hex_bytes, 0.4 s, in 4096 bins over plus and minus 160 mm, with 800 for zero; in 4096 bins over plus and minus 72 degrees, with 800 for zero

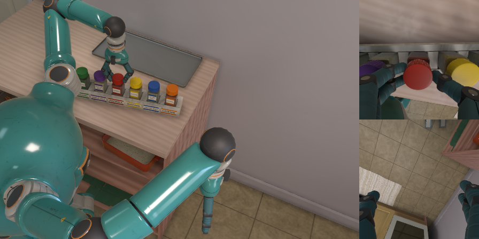R 122 797 420, 0 100 0, -6 0 100, 126, tips 0 -75 146, 12 74 147, -12 74 147. L -164 952 1013, 0 100 0, 97 0 -25, 36, tips 0 26 145, 12 -27 146, -12 -27 146. Base. Camera 1947, 6 76 65, 100 -8 0

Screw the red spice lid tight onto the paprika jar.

8008008008008008000008008008008008008008008008007DE7ED8097FF805D96D448007F0807800813805800800800800800800
